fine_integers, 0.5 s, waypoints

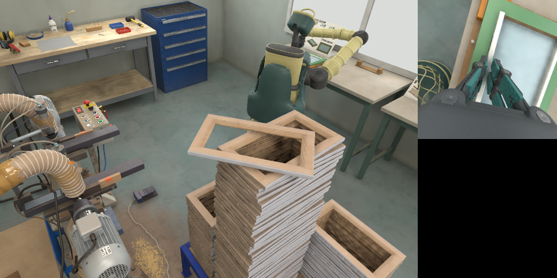R 675 179 65, 13 34 -93, 93 -36 0, 10. Base. Camera -2037 -638 1153, 66 43 -62, 55 -83 0
67460,17904,6454,-23872,-16390,-4503,1039,0,0,0

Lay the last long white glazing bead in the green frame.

67132,18089,5801,-23866,-15782,-5177,2582,7,0,13
